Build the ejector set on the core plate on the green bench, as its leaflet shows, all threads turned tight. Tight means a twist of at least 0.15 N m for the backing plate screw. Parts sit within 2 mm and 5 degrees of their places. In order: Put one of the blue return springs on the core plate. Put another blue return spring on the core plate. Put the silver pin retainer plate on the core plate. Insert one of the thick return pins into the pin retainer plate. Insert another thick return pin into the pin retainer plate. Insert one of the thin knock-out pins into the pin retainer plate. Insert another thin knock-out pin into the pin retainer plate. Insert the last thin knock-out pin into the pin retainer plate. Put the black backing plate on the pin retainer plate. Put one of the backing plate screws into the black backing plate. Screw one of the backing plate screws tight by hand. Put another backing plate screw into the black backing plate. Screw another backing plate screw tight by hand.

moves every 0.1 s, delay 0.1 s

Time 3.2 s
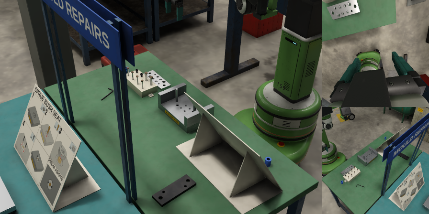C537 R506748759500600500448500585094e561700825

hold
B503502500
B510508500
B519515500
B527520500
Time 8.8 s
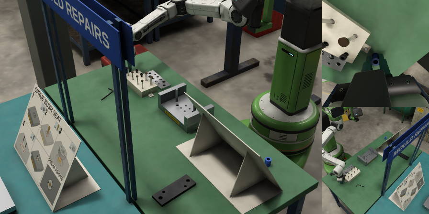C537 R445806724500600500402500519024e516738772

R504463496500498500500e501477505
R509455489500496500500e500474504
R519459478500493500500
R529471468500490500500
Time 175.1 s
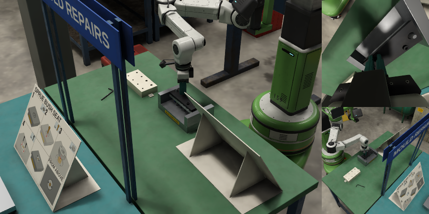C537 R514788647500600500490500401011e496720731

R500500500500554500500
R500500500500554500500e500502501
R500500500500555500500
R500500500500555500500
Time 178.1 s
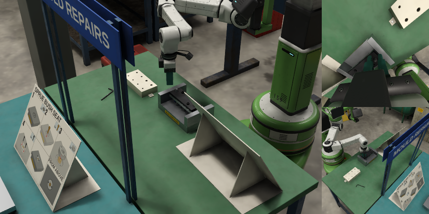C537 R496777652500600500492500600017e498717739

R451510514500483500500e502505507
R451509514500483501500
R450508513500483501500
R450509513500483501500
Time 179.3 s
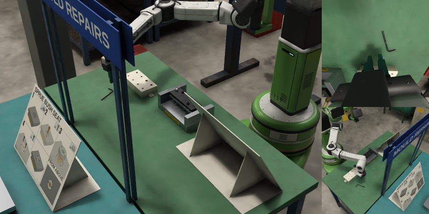C537 R433789671501600500425501567017e495727730

R483514504500494501500
R493512501500497501500
R497508500
R500505499
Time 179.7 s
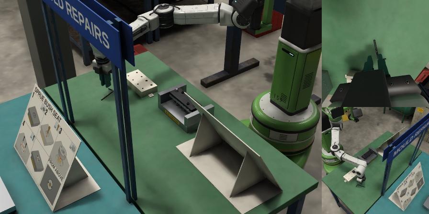C537 R424794674500600500418501558017e494730723

hold
hold
R500500500
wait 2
R500508501e499502498
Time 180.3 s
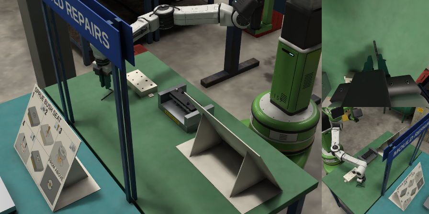C537 R424796674500600500418500558017e494731723

R499518502500499500500e500505498
R499526502
R499528502500499500500
R499523501
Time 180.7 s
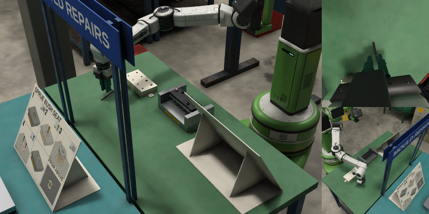C537 R424803674500600500418500557017e494734722

R500517501
R500508500
hold
hold
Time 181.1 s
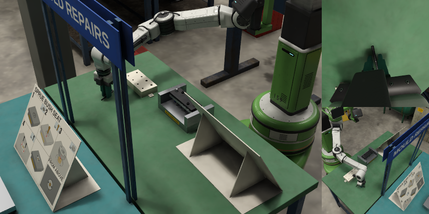C537 R423810675500600500417500556017e495738721

R500500500500500500483
hold
hold
hold
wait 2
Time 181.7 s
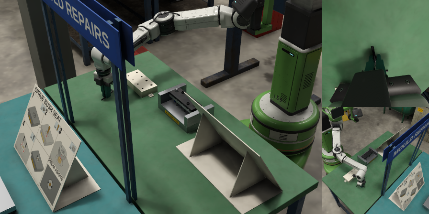C537 R423810675500600500417500556007e495738721

hold
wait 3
R500491500
R502482503
R507474513
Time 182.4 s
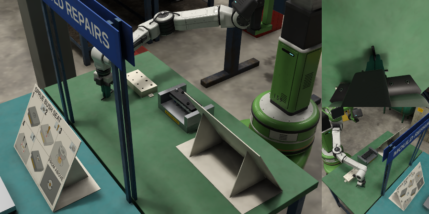C537 R423810675500600500417500556006e495738721

R513473525e504482539
R518477536
R522483543
R524486547
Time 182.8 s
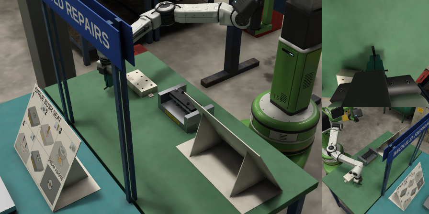C537 R428799684499600500417500556006e497731736

R524486547e520490551
R524486547
R524486546
R524486546
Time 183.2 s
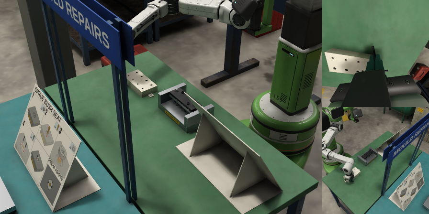C537 R439793704500600500417500556006e505728758

R524487547e528489540
R523486547
R523486546
R524487546
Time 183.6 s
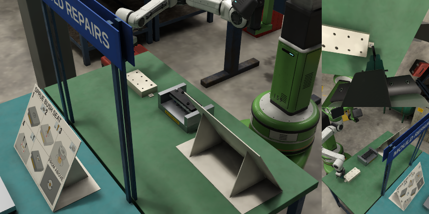C537 R449787723500600500417500556006e518724776

R524486546e534491530
R524486546e534490527
R523486545e534490524
R522488542e533493521
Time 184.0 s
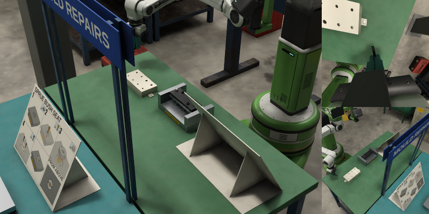C537 R458782741500600500417500557006e533721789

R519489536e528492516
R514492526e521494511
R508495516
R503497508
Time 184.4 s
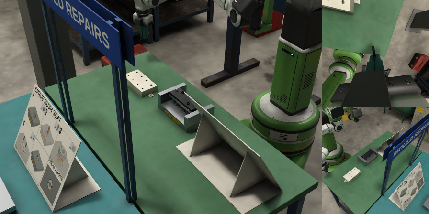C537 R468777758500600500417500556006e546718796

hold
hold
hold
B500502500
B502507500
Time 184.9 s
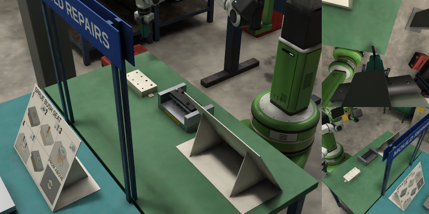C537 R469776760500600500417500556006e547717797

B505514500
B508521500
B510528499
B512535499
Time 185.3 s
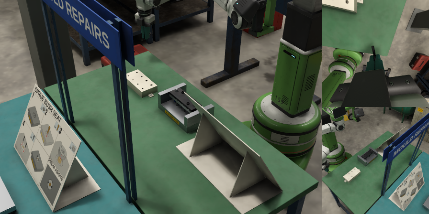C537 R470776754500600500417500556006e548717790

B514541499
B516546499
B518552499
B519556499
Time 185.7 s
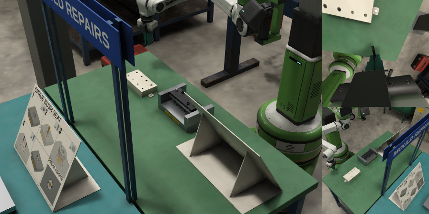C537 R474776736500600500418500557006e552717772

B520560499
B521563499
B522564499
B523565499
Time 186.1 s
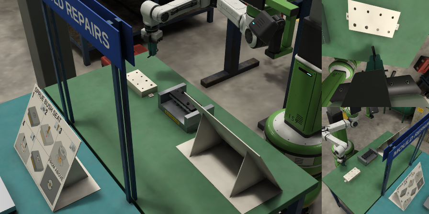C537 R480776710500600500418500557006e558717746

B523566499
B522566499
B522564499
B521561499
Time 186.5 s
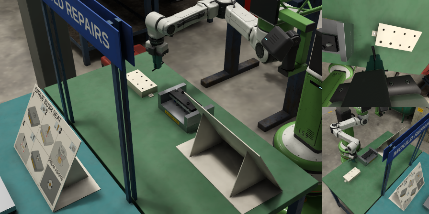C537 R486776680500600500418500557006e565717716

B520558499
B519554499
B517549499
B515543499
